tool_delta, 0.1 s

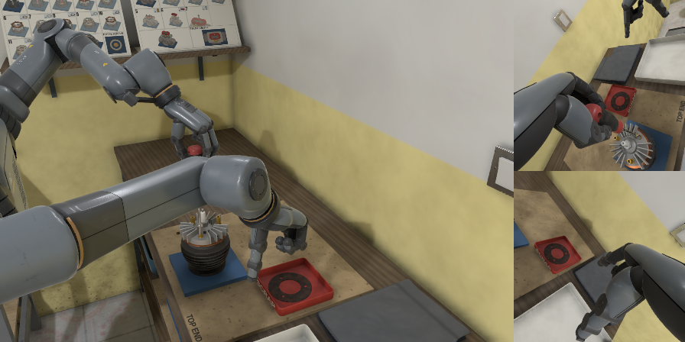R 27 454 600, 0 100 1, 68 0 73, 71, tips 17 -13 122, 29 105 124, 6 43 74, -13 40 66. L -147 386 879, -2 100 0, -97 -2 24, 25, tips 17 -26 123, 25 -68 124, 6 -67 124, -13 -42 58. Base. Camera 738, -1 43 90, 100 2 0

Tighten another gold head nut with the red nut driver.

R499500500t500500500i500500500m500500500r500500500 L500499500501499547485t501487497i499507499m500506498r500500500 B500500500
